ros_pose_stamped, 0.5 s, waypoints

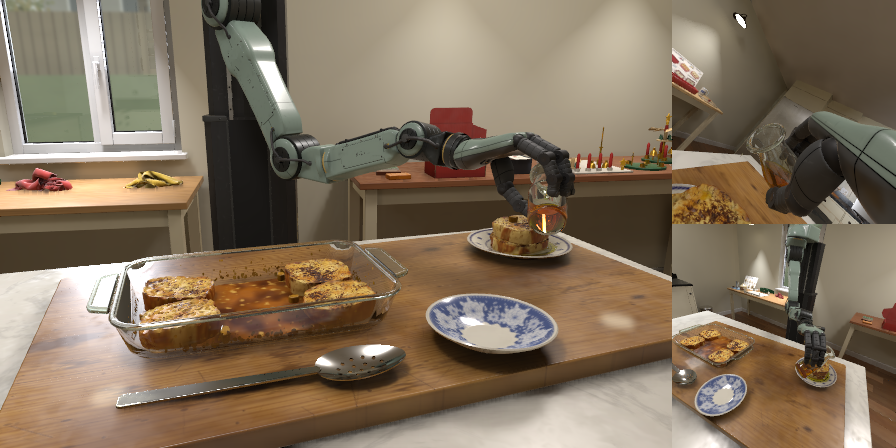R 613 598 145, 54 47 -70, 48 51 72, 50, tips 19 19 149, 27 86 150, 5 89 150, -16 84 145. Camera 1440 262 331, -96 -1 -27, -1 100 -1
pose: {position: {x: 0.6129, y: 0.5984, z: 0.1446}, orientation: {x: 0.351, y: 0.852, z: 0.348, w: 0.174}}
gripper: {position: 0.0496}
thumb: {thumb_x: 0.0190, thumb_y: 0.0190, thumb_z: 0.1486}
index: {index_x: 0.0266, index_y: 0.0863, index_z: 0.1501}
middle: {middle_x: 0.0050, middle_y: 0.0889, middle_z: 0.1500}
ring: {ring_x: -0.0163, ring_y: 0.0838, ring_z: 0.1452}

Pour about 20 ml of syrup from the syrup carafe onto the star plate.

pose: {position: {x: 0.6079, y: 0.5983, z: 0.1746}, orientation: {x: 0.412, y: 0.845, z: 0.340, w: 0.034}}
gripper: {position: 0.0351}
thumb: {thumb_x: 0.0194, thumb_y: 0.0433, thumb_z: 0.1446}
index: {index_x: 0.0270, index_y: 0.0744, index_z: 0.1469}
middle: {middle_x: 0.0053, middle_y: 0.0811, middle_z: 0.1479}
ring: {ring_x: -0.0160, ring_y: 0.0825, ring_z: 0.1447}
